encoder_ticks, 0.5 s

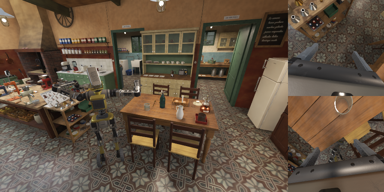R joints 92 116 -77 108 -86 104 -129, 208 -555 316, -1 0 -100, -85 -52 0, 110. L joints -15 119 25 118 97 -59 44, 456 319 398, 53 0 -85, -1 -100 0, 110. Torso joints 460. Base. Camera -1531 -219 1084, 88 -23 -41, -26 -96 -3
3091,3371,1170,3277,1068,3235,575,110,1882,3401,2336,3394,3152,1374,2544,110,460,0,0,2048

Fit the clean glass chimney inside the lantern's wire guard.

3025,3353,1102,3150,1049,3110,566,110,1881,3401,2335,3394,3152,1375,2544,110,460,0,0,2048
